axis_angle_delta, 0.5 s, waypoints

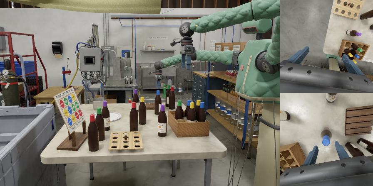R 781 -429 276, 1 0 -100, 4 -100 0, 55. L 726 417 546, 0 0 -100, 0 -100 0, 110. Base. Camera 1053 1752 667, -4 -98 -20, -100 4 -1

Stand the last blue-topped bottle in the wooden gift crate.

right position: 0.1 0.1 -6.7; rotation: 0.35 0.94 -0.01 0.7
left position: 0.0 0.0 0.0
base: 0.0 0.0 0.0
